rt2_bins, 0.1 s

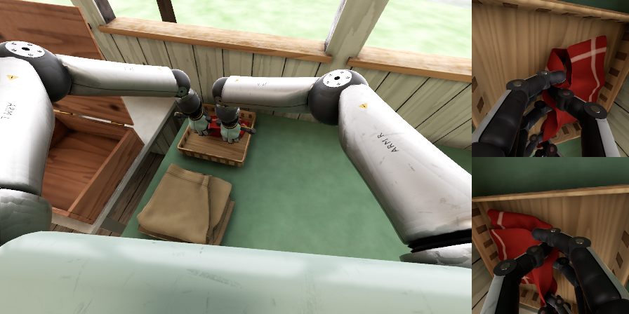R 630 56 73, 31 -5 -95, -94 17 -31, 0, tips 0 -6 142, 23 -13 140, 0 11 149, -23 -2 144. L 656 184 78, 31 -7 -95, 93 -17 32, 0, tips 0 5 142, 23 10 140, 0 -10 149, -23 6 143. Base. Head 5 57. Camera 126 7 701, 54 4 -84, 8 -100 0

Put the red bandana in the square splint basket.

0 126 129 124 128 132 128 255 128 128 128 128 128 128 128 128 128 128 128 128 125 129 123 128 132 128 254 128 128 128 128 128 128 128 128 128 128 128 128 128 128 128 128 128
